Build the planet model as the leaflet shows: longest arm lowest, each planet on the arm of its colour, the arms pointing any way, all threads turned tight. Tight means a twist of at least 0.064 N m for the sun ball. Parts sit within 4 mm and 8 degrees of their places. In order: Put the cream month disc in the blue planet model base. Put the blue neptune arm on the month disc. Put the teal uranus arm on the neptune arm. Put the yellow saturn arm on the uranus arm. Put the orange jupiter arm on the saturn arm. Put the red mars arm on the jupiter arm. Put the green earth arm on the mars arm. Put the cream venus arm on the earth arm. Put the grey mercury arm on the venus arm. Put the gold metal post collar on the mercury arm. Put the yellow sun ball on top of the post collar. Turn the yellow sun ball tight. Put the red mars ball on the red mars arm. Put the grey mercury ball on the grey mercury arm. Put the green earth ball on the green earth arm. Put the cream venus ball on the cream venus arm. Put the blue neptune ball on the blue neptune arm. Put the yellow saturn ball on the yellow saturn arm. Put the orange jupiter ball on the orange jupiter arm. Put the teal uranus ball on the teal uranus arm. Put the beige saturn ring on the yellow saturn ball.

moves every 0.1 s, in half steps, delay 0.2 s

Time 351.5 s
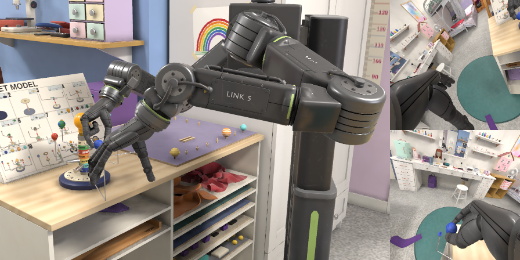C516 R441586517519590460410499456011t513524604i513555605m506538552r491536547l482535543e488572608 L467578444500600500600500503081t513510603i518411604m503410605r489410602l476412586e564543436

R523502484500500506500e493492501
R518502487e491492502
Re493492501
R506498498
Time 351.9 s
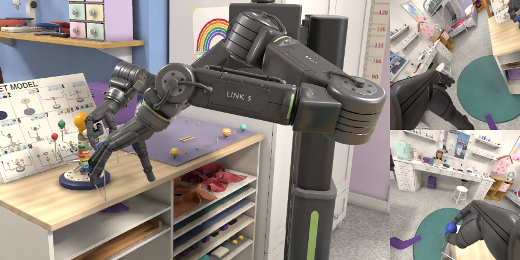C516 R444586514516590460410497457011t513524604i513555605m506538552r491536547l482535543e487571608 L467578444500600500600500503081t513510603i518411604m503410605r489410602l476412586e564543436

hold
hold
hold
hold
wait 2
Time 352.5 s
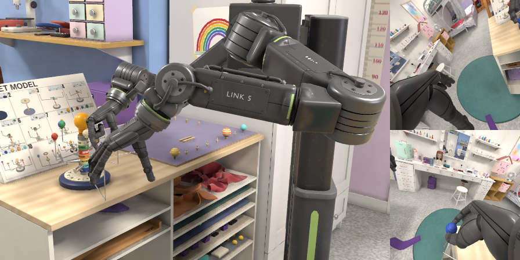C516 R444586513516590460410496457011t513524604i513555605m506538552r491536547l482535543e486570609 L467578444500600500600500503081t513510603i518411604m503410605r489410602l476412586e564543436

hold
R501500502
R501502502
R501506502
R501510502
R503512503
R503512503
R503512503
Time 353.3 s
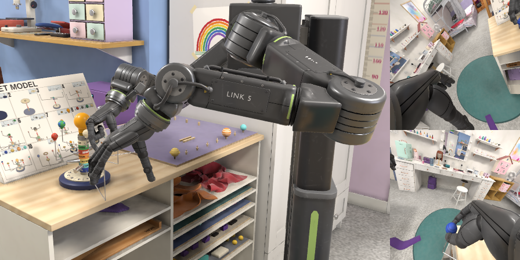C516 R444588513516590460410496456011t513524604i513555605m506538552r491536547l482535543e486570608 L467578444500600500600500503081t513510603i518411604m503410605r489410602l476412586e564543436

R501512502
hold
Rt502513496
hold
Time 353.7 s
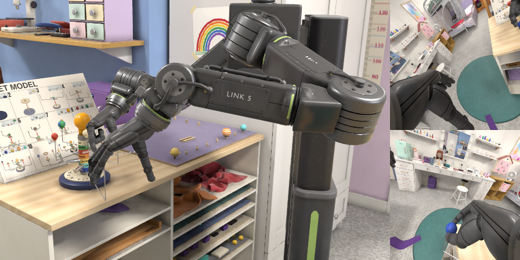C516 R444590513516590460410497456011t513524604i513555605m506538552r491536547l482535543e487571609 L467578444500600500600500503081t513510603i518411604m503410605r489410602l476412586e564543436

hold
hold
hold
hold
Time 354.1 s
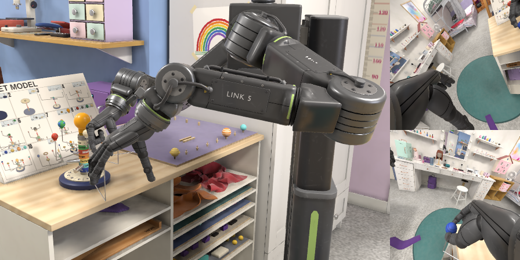C516 R444590513516590460410496457011t514524604i513555605m506538552r491536547l482535543e487571609 L467578444500600500600500503081t513510603i518411604m503410605r489410602l476412586e564543436

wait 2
Rt501510497i501490497
Rt500504499i500496499
Rt500499500i500501500
Rt500499500
Rt500498500i500502500
hold
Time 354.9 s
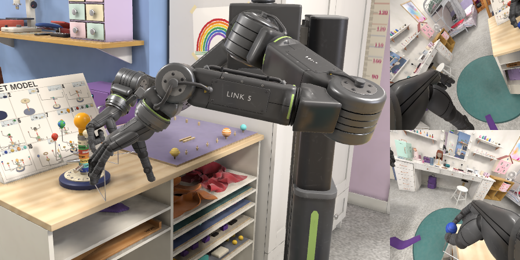C516 R444590513516590460410496457012t514523604i513556605m506538552r491536547l482535543e487571609 L467578444500600500600500503081t513510603i518411604m503410605r489410602l476412586e564543436

R504498502t500498500i500502500
R504488502t499495500i500505500m500499503r500500501l500499502
R504476505m500499505r500499503l500499503
R507466520503496500500r501497504l501498505e480476520
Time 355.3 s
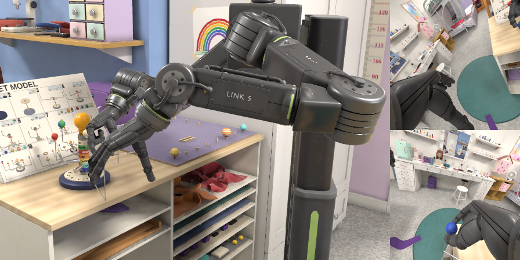C516 R444590513516590460410496457015t514521604i513558605m506538552r491536547l482535543e487572609 L467578444500600500600500503081t513510603i518411604m503410605r489410602l476412586e564543436

R512462539504492499500t499498500m500500505r500499505l500499503e472462542
R520470564506490495500i500501500m499500505l500500502e470448573
R527480587508488494500r500500502l500500501e481450592
R535492609509486492500m500500503r500500502l501500501e499462608
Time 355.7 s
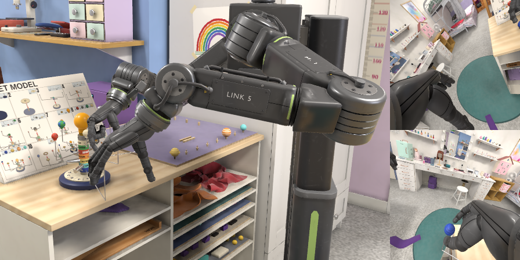C516 R445586515516591461411497455021t513516604i513562605m506537558r492533551l482533547e485569611 L467578443500600500600500503081t513510603i518411604m503410605r489410602l476412586e564543436

R543500626511484491500l501500501e520474617
R551506635509482489500r500500502l500500501e536480621
R555508637509480489500l500500501
R559510639509480489500
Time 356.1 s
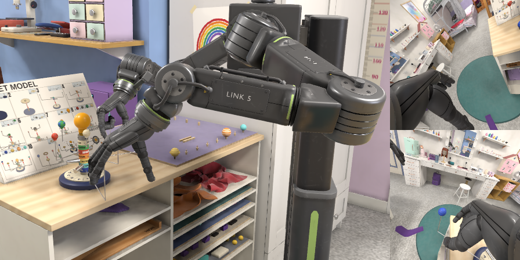C516 R450584531521592467414502449022t513516604i513563605m505537562r492534554l482533548e484562628 L467578444500600500600500503081t513510603i518411604m503410605r489410602l476412586e564543436

R559510639511478491500t500497500i500503500
R558508640510478494500t500493500i500506500
R555508640510478494500
R553508641512480495500
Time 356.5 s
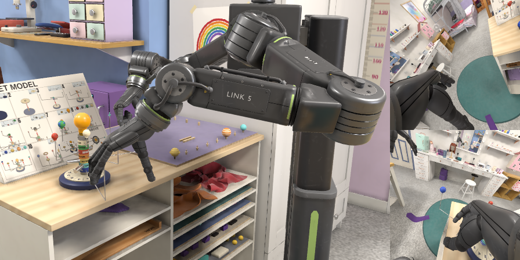C516 R459585553529592474420508441023t513515604i513564605m506537562r492534555l482533549e493559647 L467578444500600500600500503081t513510603i518411604m503410605r489410602l476412586e564543436

R550508641515480496500
R548516640516478497500
R543526639517478496500
R540544634519478495500
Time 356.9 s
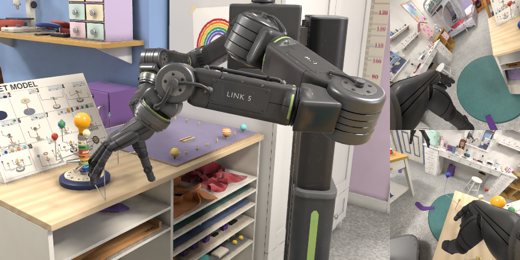C516 R467587576533593483427514433032t513509604i513569605m506537562r492534555l482533549e507553664 L467578444500600500600500503081t513510603i518411604m503410605r489410602l476412586e564543436

R537560628520478493500
R535578619522478492500
R532590609522478492500
R526592593519482495500
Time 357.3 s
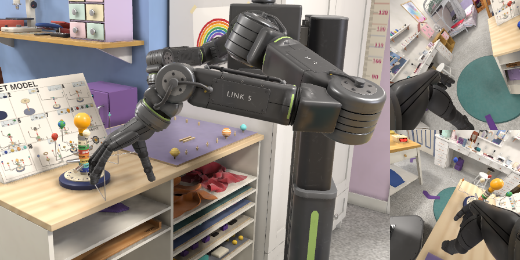C516 R474593598536593496436522427032t513509604i513569605m506537562r492534555l482533549e521545674 L467578444500600500600500503081t513510603i518411604m503410605r489410602l476412586e564543436

R520584577516486494500
R515566555512490495500
R512546537e506500500
R507526520504496499500e501496502
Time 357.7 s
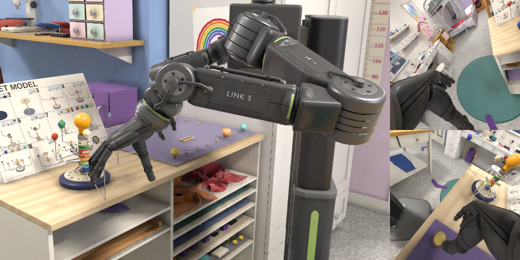C516 R478607615540591510445532423032t513509604i513569605m506537562r492534555l482533549e527544676 L467578444500600500600500503081t513510603i518411604m503410605r489410602l476412586e564543436

R503512510
hold
hold
hold
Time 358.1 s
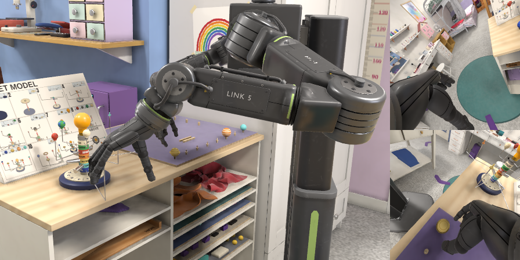C516 R479613619541590514448536423032t513509604i513569605m506537562r492534555l482533549e528544676 L467578444500600500600500503081t513510603i518411604m503410605r489410602l476412586e564543436

hold
hold
R502500499
R500500497
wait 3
R509512495
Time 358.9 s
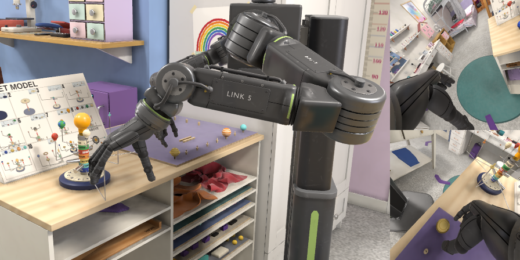C516 R479614619541590514448536423032t513509604i513569605m506537562r492534555l482533549e528544676 L467578444500600500600500503081t513510603i518411604m503410605r489410602l476412586e564543436

R515524490
R521536488
R520542486t500504500i500497500l501499501
R515540490t500506500i500495500
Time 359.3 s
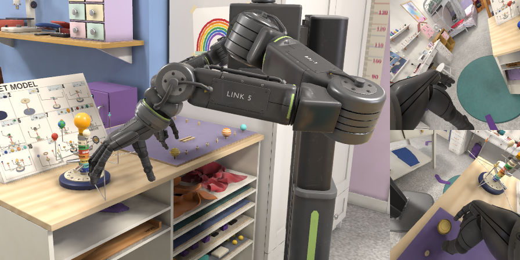C516 R481616618541590514448536423032t513509604i513569605m506537562r492534555l482533549e528545676 L467578444500600500600500503081t513510603i518411604m503410605r489410602l476412586e564543436

R512534493i500495500
Rt500505500i500495500
R504510499t500504500i500495500
Rt500504500i500495500
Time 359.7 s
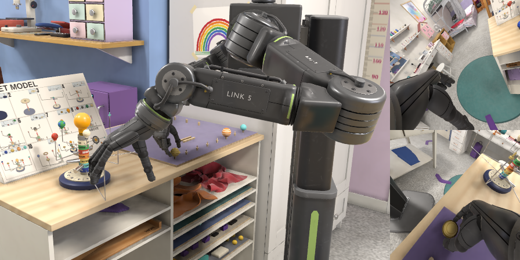C516 R483622617541590514448536423024t513514604i513564605m506537562r492534555l482533550e528548675 L467578444500600500600500503081t513510603i518411604m503410605r489410602l476412586e564543436

Rt500503500i500495500
Rt500503500i500495500
Rt500504500i500495500
Ri500501500
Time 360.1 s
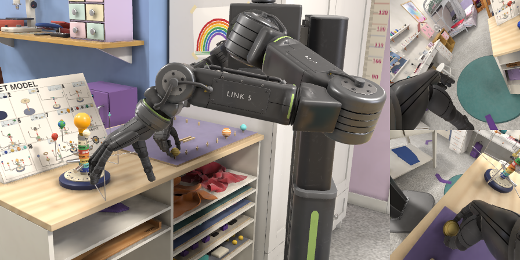C516 R483623616541590514448536423017t513518604i513559605m506537562r492534555l482533550e528548675 L467578444500600500600500503081t513510603i518411604m503410605r489410602l476412586e564543436

Rt500501500i500496499
Rt500506499i501491498m500500499r500500499l500500499
Rt501511497i502485496m500500497r500500497l500500498
R501494502t501513497
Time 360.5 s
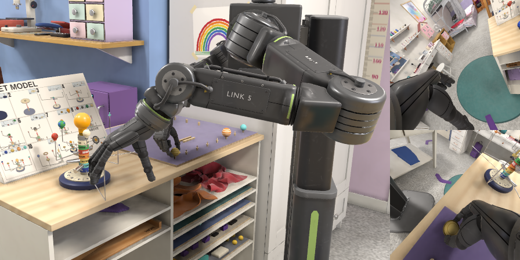C516 R483623616541590514448536423016t513519605i512559605m506537562r492534555l482533550e528548675 L467578444500600500600500503081t513510603i518411604m503410605r489410602l476412586e564543436

R503486500t501513497i502485496m500500497l501500498
R497470497500504500500i502486496m500500497r500500498l501500498
R488456489502508499500r500500498
R468444475502516499500m500500497r500500498l500500498
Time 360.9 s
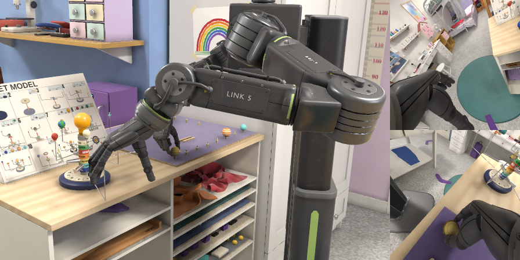C516 R483622616541590514448536423014t513520604i513557605m506537559r492533553l483533548e528548675 L467578444500600500600500503081t513510603i518411604m503410605r489410602l476412586e564543436

R446436457503524497500
R429430450502530499500m500500498r500500498l500500498
R424422454500536500500m500500498r500500498
R425414467497540503500
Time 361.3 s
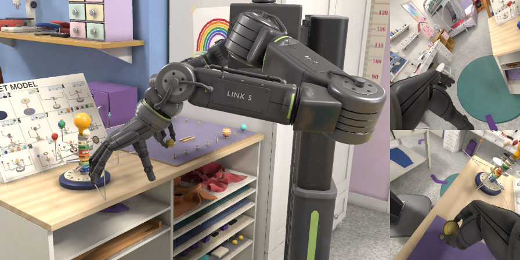C516 R477613612543590511441537428015t513520604i513556605m506537556r492533551l482533546e525547674 L467578444500600500600500503081t513510603i518411604m503410605r489410602l476412586e564543436

R427408475497544503500
R430408476497544503500m500501498r500501499l500501499e455476490
R433412467500544503500e444466487
R444426458500540503500e439458483
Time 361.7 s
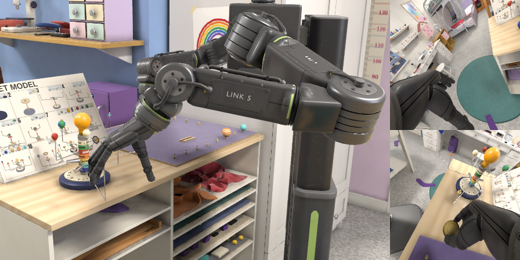C516 R464599606544590501426536443015t513520604i513556605m506537554r492533549l482533544e517548671 L467578444500600500600500503081t513510603i518411604m503410605r489410602l476412586e564543436

R457444452500534500500e443462482
R471462456500526500500r500501499l500501499e453466485
R482476466500520500500e466476487
R492486478e478486490
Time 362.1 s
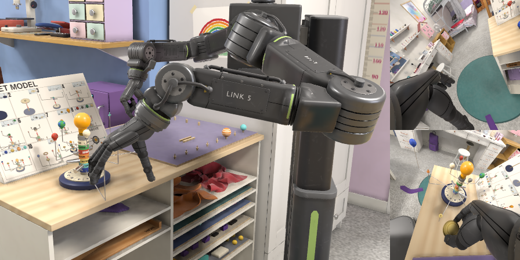C516 R455588599542590491415536461015t513520604i513556605m506538552r492534548l482534544e508542669 L467578444500600500600500504081t513510603i518411604m503410605r489410602l476412586e564543436

R498492488498506501500e491494495
Rt501514497r499501499e496496498
hold
hold
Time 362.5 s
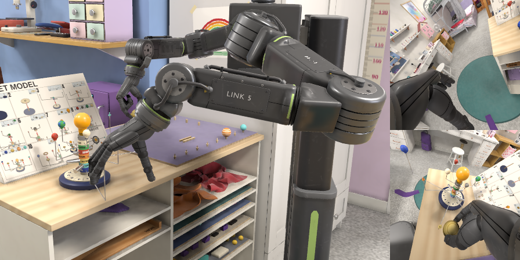C516 R453585595541590488413536467015t513520604i513556605m506538552r492535547l482535543e503539667 L467578444500600500600500503081t513510603i518411604m503410605r489410602l476412586e564543436

hold
R505500496502500499500
R508502491502500496500e491494495
R513506481502500493500e482488491
R515508477502500493500e481488490
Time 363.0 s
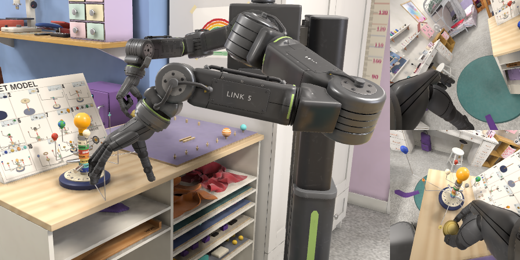C516 R453585595541590488413536467015t513520604i513556605m506538552r491536547l482535543e503539667 L467578444500600500600500503081t513510603i518411604m503410605r489410602l476412586e564543436

R516506479502500493500e481488490
R513504484e485488492
hold
R505500496
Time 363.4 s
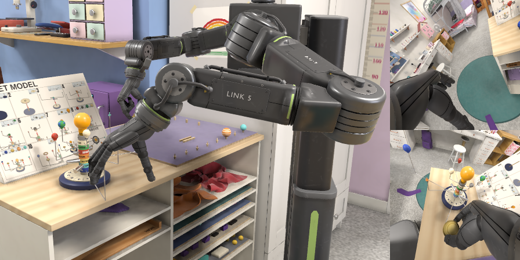C516 R455586592545589489414539467015t513520604i513556605m506538552r491536547l482535543e500537666 L467578444500600500600500503081t513510603i518411604m503410605r489410602l476412586e564543436

R503500500499500498500
hold
hold
hold
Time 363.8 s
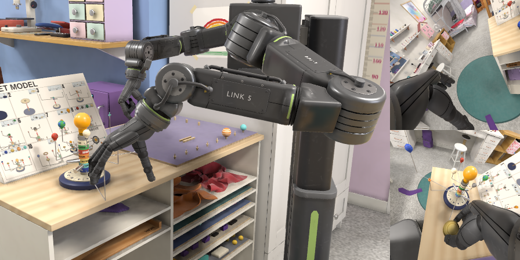C516 R456587590546588490415540467015t513520604i513556605m506538552r491536547l482535543e499536665 L467578444500600500600500503081t513510603i518411604m503410605r489410602l476412586e564543436

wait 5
R503500500
R504502499
R504506499
R503510500
R501512502
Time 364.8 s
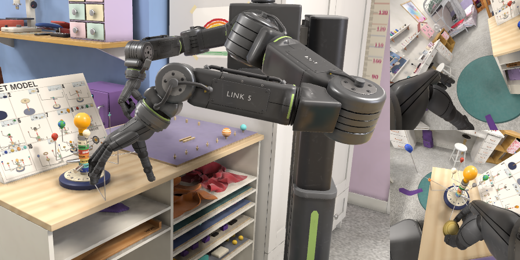C516 R456587590546588489415541467015t513520604i513556605m506538552r491536547l482535543e499536665 L467578444500600500600500503081t513510603i518411604m503410605r489410602l476412586e564543436

R501512502
R503512500
R503510500
hold
